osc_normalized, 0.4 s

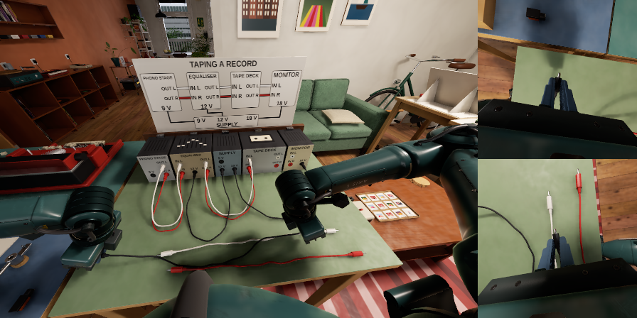R 294 -254 52, 0 -40 -92, -100 2 -1, 11. L 352 286 51, 7 42 -91, 98 -18 -1, 11. Base. Camera 113 -19 482, 77 -17 -62, -22 -98 0

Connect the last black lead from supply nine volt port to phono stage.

[0.201, 0.211, 0.255, -0.013, -0.013, 0.463, 1.00, 0.165, -0.051, 0.250, -0.001, 0.003, -0.445, 1.00, 0.000, 0.000, 0.000]
